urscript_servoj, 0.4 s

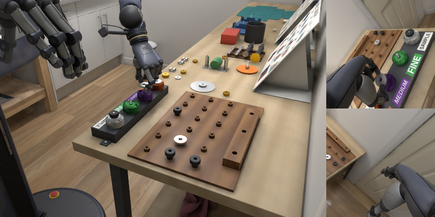R joints 97 70 -60 127 -97 97 -126, 439 -277 332, 0 0 -100, 100 0 0, 96, tips 15 -12 123, 21 106 124, 4 106 125, -13 107 122, -28 104 102. L joints 104 62 -125 131 55 -37 42, 428 167 74, 0 0 -100, -74 68 0, 15, tips 17 -25 107, 17 -66 108, 7 -44 65, -10 -41 58, -22 -41 53. Torso joints 713. Base. Camera 703 -587 472, -24 83 -51, 96 27 -1
servoj([1.6957, 1.2204, -1.0541, 2.2097, -1.6956, 1.6909, -2.2046]) # right
rq_move(0) # right
set_thumb([0.015, -0.012, 0.123]) # right
set_index([0.021, 0.106, 0.124]) # right
set_middle([0.004, 0.106, 0.125]) # right
set_ring([-0.013, 0.107, 0.122]) # right
set_little([-0.028, 0.104, 0.102]) # right
servoj([1.8228, 1.0815, -2.1841, 2.2788, 0.9572, -0.6520, 0.7279]) # left
rq_move(214) # left
set_thumb([0.017, -0.025, 0.107]) # left
set_index([0.017, -0.066, 0.108]) # left
set_middle([0.007, -0.044, 0.065]) # left
set_ring([-0.010, -0.041, 0.058]) # left
set_little([-0.022, -0.041, 0.053]) # left
set_torso([0.713])
set_base([0.000, 0.000, 0.0000])

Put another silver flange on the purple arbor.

servoj([1.7720, 1.0749, -2.1810, 2.2609, 0.8994, -0.6353, 0.7514]) # left
rq_move(253) # left
set_thumb([0.018, -0.027, 0.105]) # left
set_index([0.018, -0.061, 0.106]) # left
set_little([-0.021, -0.041, 0.053]) # left
set_base([0.000, 0.000, 0.0004])
